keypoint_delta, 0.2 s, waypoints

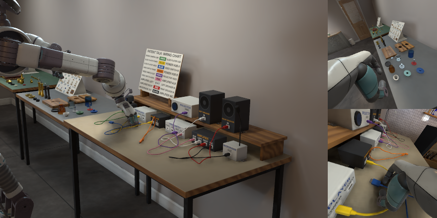R -190 772 2479, 19 97 17, 48 6 -88, 10, tips 24 36 133, 26 79 135, 8 54 93. L -729 534 2825, 20 97 14, 59 0 -81, 11, tips 24 -36 133, 26 -80 135, 8 -54 93. Base. Camera 1571, 0 26 97, 100 0 0

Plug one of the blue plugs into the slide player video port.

R504498501501501502502501493t501499500i499501501m500500500 L500500500t500500500i500500501m500500500 B500500500
